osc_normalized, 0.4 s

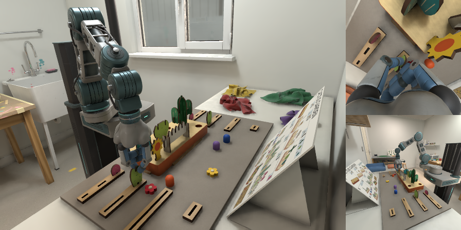R 485 -238 79, 0 0 -100, 100 7 0, 2, tips 0 -11 158, -23 0 96, 0 10 159, 16 0 125. Base. Camera 936 -580 477, -60 70 -39, 77 63 -6

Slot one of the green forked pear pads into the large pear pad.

[-0.003, 0.005, 0.108, 0.000, 0.000, 0.014, 1.00, 0.000, 0.000, 0.000, 0.000, 0.000, 0.000, 0.000, 0.000, 0.000, 0.000, 0.000, 0.000, 0.000, 0.000, 0.000]
